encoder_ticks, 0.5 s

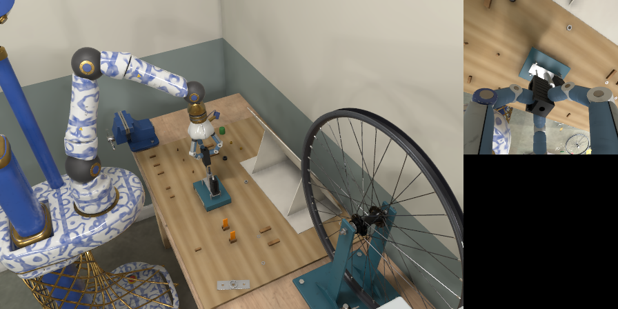R joints -40 18 -53 110 12 56 73, 464 -61 192, 3 -9 -100, -2 -100 9, 22, tips 0 -16 131, 19 9 132, -18 9 132. Torso joints 582. Base. Camera 127 -1099 1140, 29 69 -66, 90 -42 -4
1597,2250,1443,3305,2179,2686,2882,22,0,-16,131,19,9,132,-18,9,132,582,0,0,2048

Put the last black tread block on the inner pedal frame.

1601,2256,1448,3313,2185,2674,2878,7,0,-16,132,7,8,126,-6,8,125,582,0,0,2048
